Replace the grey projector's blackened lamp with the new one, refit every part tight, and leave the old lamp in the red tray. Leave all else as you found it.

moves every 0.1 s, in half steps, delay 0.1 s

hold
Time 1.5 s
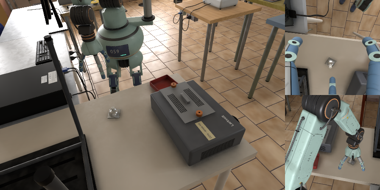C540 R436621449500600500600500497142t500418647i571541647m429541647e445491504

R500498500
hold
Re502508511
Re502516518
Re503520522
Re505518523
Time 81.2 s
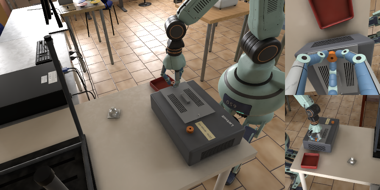C540 R526633425500600499595500469018t500482646i515507646m487509646e594515427

Rt500510495i489492494m509492495
Rt500511495
hold
hold
R500502500
hold
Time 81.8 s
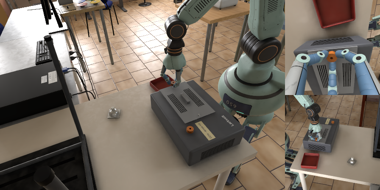C540 R526632425500600500596500473018t500481646i515507646m486508646e594515427

hold
hold
R500488500
R500476500
R505474493500506500500
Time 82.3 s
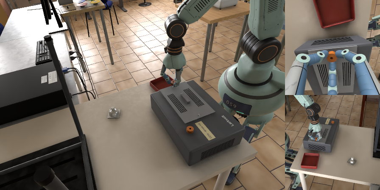C540 R526631425500600500596500473018t500481646i515507646m486508646e595515427

R512476483500514500500
R526484463500530500500
R544494443498546499500
R557500423498560499500t500513494i489491493m510491494
R566500411499570497500t500514493i487490492m512490493
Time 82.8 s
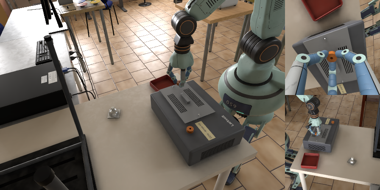C540 R533626415500600500585501447018t500481646i515507646m486508646e602513427

R567500407499574497500t500516492i485489491m514489492
R568500403499578497500i484488490m515489491
R568500405499578497500
R567500407499576497500m514489491
R566500411498572499500
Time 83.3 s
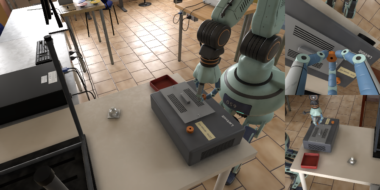C540 R549626391500600501536501407018t500481646i515507646m486508646e608512430

R559502419498564499500
R543512439499548497500
R527524459499532497500
R513532481498516499500
R504534495t500514493i488490492m511490493
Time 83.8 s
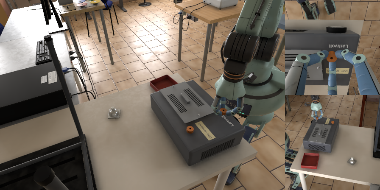C540 R563630372500600501484501401018t500481646i515507646m486508646e605513427

R500530500t500512494i490492494m508492495
R500522500
R500512500
hold
Rt500514494i489490493m511491494
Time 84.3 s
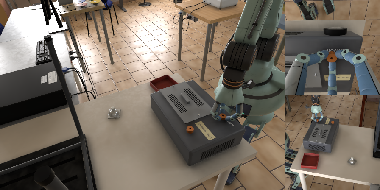C540 R564636372500600500483500401018t500481646i515507646m486508646e602514423

Rt500515493i487489492m513490493
Rt500512494i489491493m510492494
Rt500504498i496497498m503497498
Rt500499500i501501500m499501500
Rt500497500i503502500m497502500
Rt500497500
R500500500m498501500
Ri503501500m497501500
Ri502502500m497501500
R500498500m498501500
R500488500i501502501
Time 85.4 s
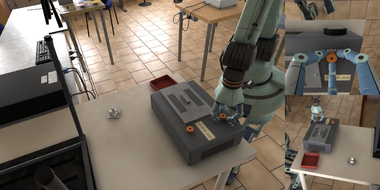C540 R564636372500600500483500401027t500477646i519510646m481510646e602514423

R500476500t500496501i504503501m496503501
R497466501
R494462506500506500500
R480474520500520500500i502501500m498501500
R462490535500536500500t500499500
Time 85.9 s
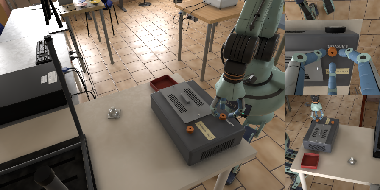C540 R563629372500600500481500402036t500474647i522513647m477513647e605513427

R443498552501556498500
R430500564500570500500
R422500574500576500500
R420500575502578501500
R430500566502568501500
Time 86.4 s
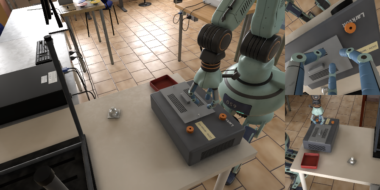C540 R547627388501600499433500426038t500473647i523514647m477513647e605513427

R443500554501556503500
R461500537501540503500
R477500522502524501500
R490502509502510501500
hold
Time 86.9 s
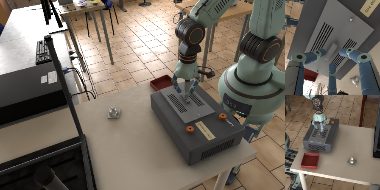C540 R533627401500600500407500464038t500473647i523514647m477513647e600514426

R500500500
hold
R500502500
R500510500
R501518498
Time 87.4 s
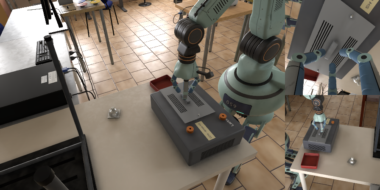C540 R533628401500600500406500465038t500473647i523514647m477513647e600514426

R501524498
R500526500
R500522500
R500518500
hold
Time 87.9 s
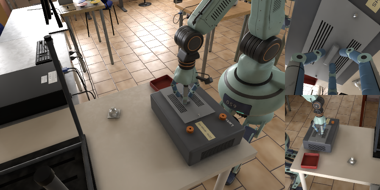C540 R533634401500600500406500465038t500473647i523514647m477513647e596515424

R500504500
hold
Rt500506500i495497500m505498500
hold
Rm505497500
Rt500506500i495497500m505497500
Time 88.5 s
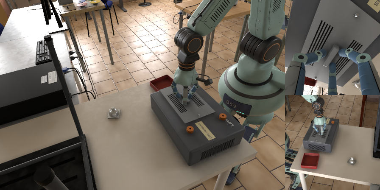C540 R533635401500600500406500465031t500477647i521512647m479512647e596516424

Rt500506500i495497500m505497500
Ri495497500m505497500
Rt500500499i495497500m505497500
Rt500500499i499499499m505496499
Rm506496499
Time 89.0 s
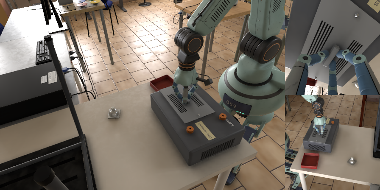C540 R533635401500600500406500465020t500482647i515509648m485509648e596516424

Ri501500499m506496499
hold
Rm506496499
Rm506495499
Rm506495499
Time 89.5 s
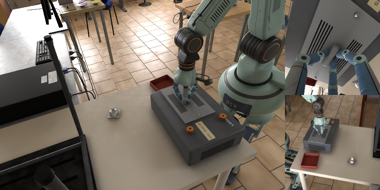C540 R533635401500600500406500465017t500480647i515509647m490508648e596516424

Rt500505498i495497498m506494496
Rt500513494i485491492m516489488
Rt500521490i477487485m524484480
Rt500523488i478487484m524483479
Ri483487487m521483482
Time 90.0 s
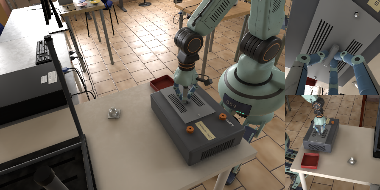C540 R533635401500600500406500465008t500482646i508507644m496506646e595516424

Rt500522488m520482482
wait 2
R500488500
R500474500
R499456497502498501500i484486488m519481483
R493444491500492500500
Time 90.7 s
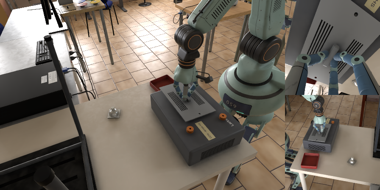C540 R533631401500600500406500465007t500482646i508506644m497506645e597515424

R476458472500478500500i481488486m518481483
R457480453500464500500
R439494434500450500500
R428498421500438500500m517480483
R425500414500434500500
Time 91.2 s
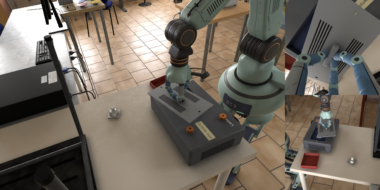C540 R522624389500600501423500436007t500482646i508506644m497506645e593517422

R423500413498434499500
R421500412498432499500
R421500412499432502500
R423500413499432502500
R423500413497432501500t500523487m516479484
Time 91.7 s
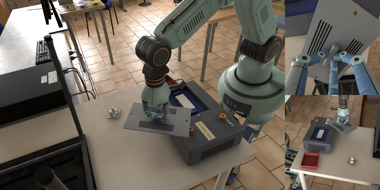C540 R501624365501600501477501403007t500482646i508506644m497506645e573530408

R422502415497434501500
R425506418497438501500
R444530437499452502500
R462558457499468502500
R480584478497484501500
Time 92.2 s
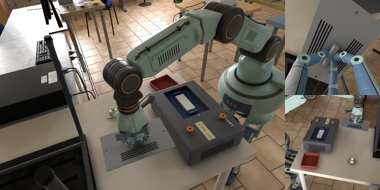C540 R483629344501600502531501405007t500482646i507506644m497506646e555556394

R492602493497494501500
R498602499
R500588500m515478484
R500564500
R502542501
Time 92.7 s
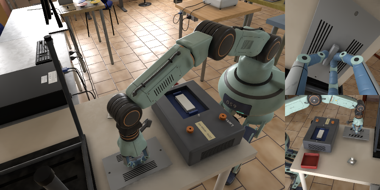C540 R481654342501600501536500407007t500482646i507506643m496506646e550568390

R500528500
R499520502
hold
R500502500
Rt501524486m514478485
